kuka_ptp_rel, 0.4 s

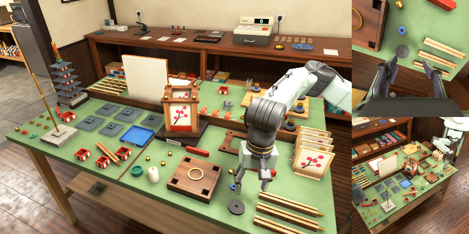R joints 47 109 -84 93 109 -95 147, 748 14 111, 0 0 -100, -99 16 0, 62. Torso joints 595. Base. Camera 967 416 642, -3 -83 -56, -100 7 -5

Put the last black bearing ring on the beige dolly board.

PTP_REL {A1 -0.72, A2 -0.26, A3 -0.36, A4 -1.54, A5 -0.43, A6 -0.17, A7 -0.89}
